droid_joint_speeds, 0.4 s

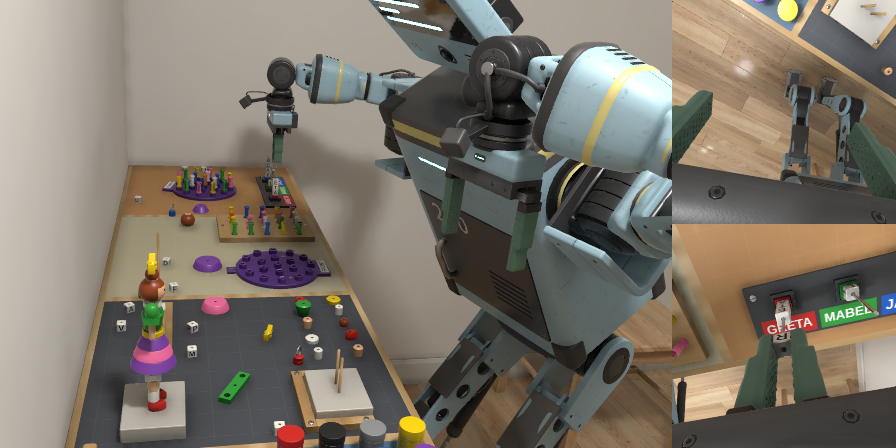R joints 119 129 -84 103 92 -95 -8, 147 -691 121, 0 0 -100, -30 -95 0, 13. L joints 156 60 -88 132 126 -102 76, 321 244 280, 0 0 -100, 0 -100 0, 110. Torso joints 365. Base. Camera 876 809 576, -49 -80 -35, -86 50 8

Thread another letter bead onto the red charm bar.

[0.00, 0.00, -0.03, 0.00, -0.01, 0.02, 0.00, 0.94, 0.00, 0.00, 0.00, 0.00, 0.00, 0.00, 0.00, 0.00, 0.000, 0.000, 0.000, 0.000]
